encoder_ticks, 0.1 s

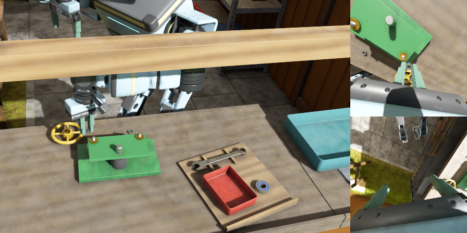R joints 124 28 -59 120 -65 115 -81, 347 -112 1124, 0 0 -100, 0 100 0, 110. L joints 130 39 -99 85 -80 91 119, 575 246 999, 1 0 -100, 96 -27 1, 16. Torso joints 404. Base. Camera 1189 995 1848, -64 -44 -63, -62 78 10
3460,2366,1374,3414,1305,3358,1132,110,3531,2496,927,3009,1137,3081,3400,16,404,0,0,2048

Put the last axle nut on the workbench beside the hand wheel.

3459,2367,1373,3414,1305,3358,1132,110,3512,2456,921,2955,1133,3063,3095,0,405,0,0,2048
